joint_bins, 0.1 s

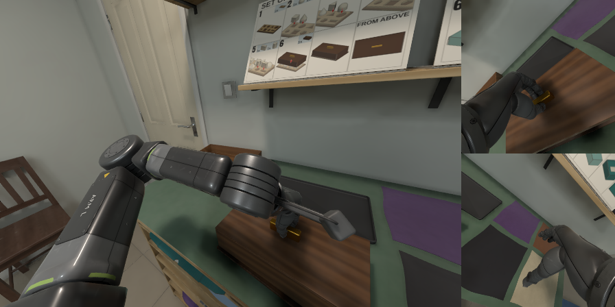R joints 140 65 -82 105 -86 100 -140, 441 -320 284, 0 0 -100, 100 0 0, 96, tips 15 -12 123, 21 106 124, 4 106 125, -13 107 122, -28 104 102. L joints 122 45 -88 133 74 -87 83, 423 111 108, 5 1 -100, -99 11 -5, 11, tips 15 -33 124, 24 -60 125, 5 -59 126, -10 -43 56, -22 -41 51. Torso joints 177. Base. Head 34 17. Camera 161 52 430, 72 54 -43, 56 -82 -10

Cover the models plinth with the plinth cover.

128 128 128 128 128 128 128 255 128 128 128 128 128 128 128 128 128 128 128 128 128 128 128 127 128 128 128 127 128 128 0 128 128 128 128 128 128 128 128 128 128 128 128 128 128 128 128 128 128 128 128 128
